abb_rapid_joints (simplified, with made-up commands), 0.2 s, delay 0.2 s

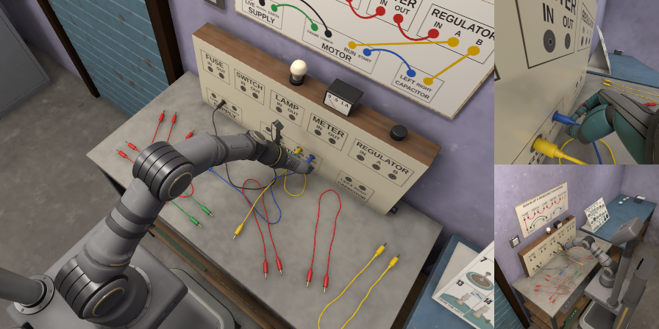R joints 3 50 0 84 99 -37 -13, 650 -132 872, 61 -2 -79, -3 -100 0, 1, tips 12 29 103, 13 50 104, 5 36 58. Torso joints 544. Base. Camera 143 -317 1739, 39 32 -86, 62 -78 0
MoveAbsJ [3.1,50.2,0.5,84.2,99.3,-37.0,-12.8], v10, fine, tool0;
g_MoveTo 1.5;
Set_thumb [12.3,29.1,103.4];
Set_index [13.4,50.3,104.5];
Set_middle [5.3,36.2,58.1];
Set_torso [544.0];
Set_base [0.0,0.0,0.0];

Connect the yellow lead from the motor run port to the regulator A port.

MoveAbsJ [4.7,36.1,-3.1,101.4,81.4,-22.9,-5.3], v400, fine, tool0;
g_MoveTo 15.4;
Set_thumb [12.6,19.7,104.1];
Set_index [12.7,58.2,105.4];
Set_middle [5.3,36.2,60.1];
Set_base [-0.2,0.0,0.0];
